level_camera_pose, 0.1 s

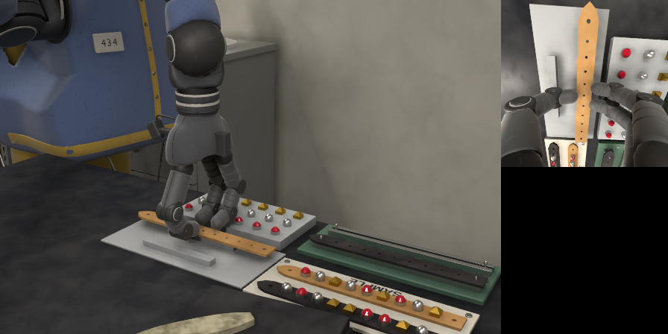R -72 378 820, 0 100 0, 56 0 83, 18, tips 0 -22 159, 15 19 161, -15 19 160. Base. Camera 396, 0 32 95, 100 0 0
R482594455500600500556500583018t500500500i500500500m500500500 B500500500

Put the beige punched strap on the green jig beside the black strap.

R483591455500600500556500583004t500508496i500494497m500494497
